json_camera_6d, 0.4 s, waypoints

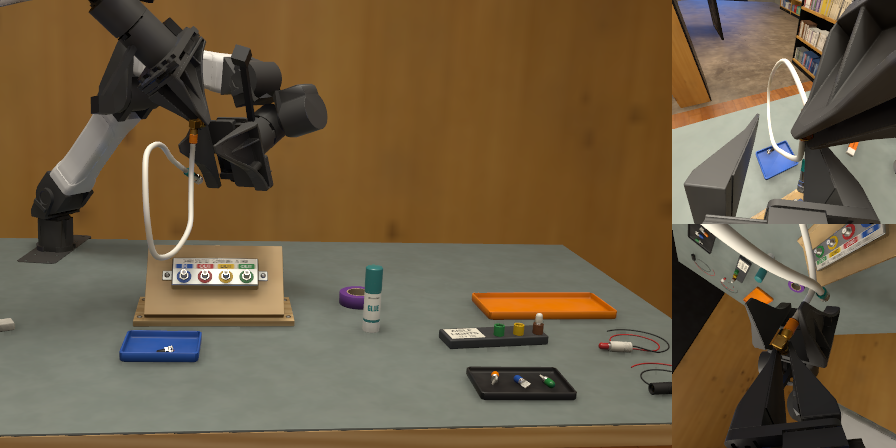R -184 -142 1146, 65 63 44, -73 34 59, 11. L -179 -104 1129, -40 48 -78, -91 -7 42, 53. Camera 1255, 5 -97 -23
{"right": {"position": [-0.184, -0.142, 1.146], "rotation": [-0.220, 0.702, -0.678, -0.731, 0.341, 0.591], "gripper": 0.011}, "left": {"position": [-0.179, -0.104, 1.129], "rotation": [-0.152, -0.874, -0.462, -0.905, -0.065, 0.420], "gripper": 0.053}}

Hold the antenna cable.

{"right": {"position": [-0.182, -0.142, 1.146], "rotation": [-0.165, 0.693, -0.702, -0.769, 0.355, 0.531], "gripper": 0.001}, "left": {"position": [-0.172, -0.107, 1.123], "rotation": [-0.329, -0.902, -0.280, -0.853, 0.156, 0.498], "gripper": 0.047}}
